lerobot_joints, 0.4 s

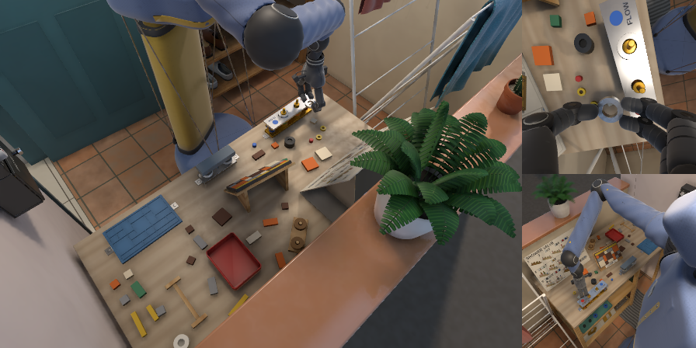R joints 90 38 -115 125 -73 -18 43, 575 -186 110, 7 -6 -100, -67 73 -10, 31, tips 0 -27 159, 15 27 160, -15 27 160. Torso joints 811. Base. Camera 722 -1112 1009, -19 51 -84, 93 36 1
{"j1.pos": 90.3, "j2.pos": 38.4, "j3.pos": -115.0, "j4.pos": 125.0, "j5.pos": -72.7, "j6.pos": -18.4, "j7.pos": 42.5, "grip.pos": 20, "thumb_x.pos": 0.0, "thumb_y.pos": -27.0, "thumb_z.pos": 158.6, "index_x.pos": 15.2, "index_y.pos": 26.6, "index_z.pos": 159.6, "middle_x.pos": -15.2, "middle_y.pos": 26.8, "middle_z.pos": 159.7, "t1.pos": 811.5, "forward.pos": 0.0, "left.pos": 0.0, "turn_left.pos": 0.0}

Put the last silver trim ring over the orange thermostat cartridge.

{"j1.pos": 93.6, "j2.pos": 35.0, "j3.pos": -120.6, "j4.pos": 132.5, "j5.pos": -70.8, "j6.pos": -22.3, "j7.pos": 32.7, "grip.pos": 11, "thumb_x.pos": 0.0, "thumb_y.pos": -23.1, "thumb_z.pos": 157.3, "index_x.pos": 15.2, "index_y.pos": 23.7, "index_z.pos": 158.7, "middle_x.pos": -15.2, "middle_y.pos": 23.8, "middle_z.pos": 158.7, "t1.pos": 807.6, "forward.pos": 0.0, "left.pos": 0.0, "turn_left.pos": 0.0}
